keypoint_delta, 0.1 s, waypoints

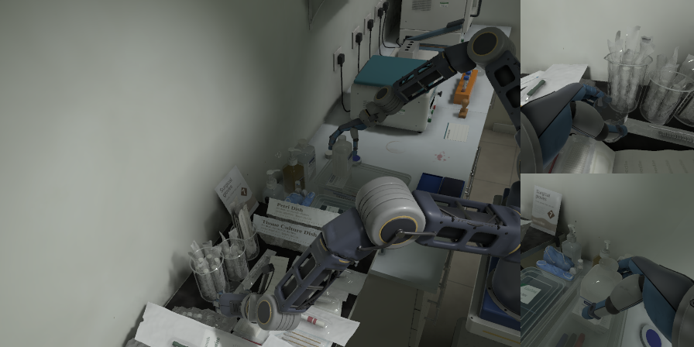R 174 895 1228, -31 83 -47, -85 -1 53, 71, tips 13 -3 105, 17 81 106, 4 81 105, -11 81 102. L -171 916 690, -4 67 74, 100 0 6, 48, tips 13 -10 105, 18 -70 106, 4 -70 106, -11 -67 102. Camera 1791, -7 62 78, 99 12 0

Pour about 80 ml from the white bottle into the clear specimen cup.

R507517515483474474490476469t500500500i500500500m500500500r500500500 L501501499484497501512497503t500485499i500507500m501506500r500502500
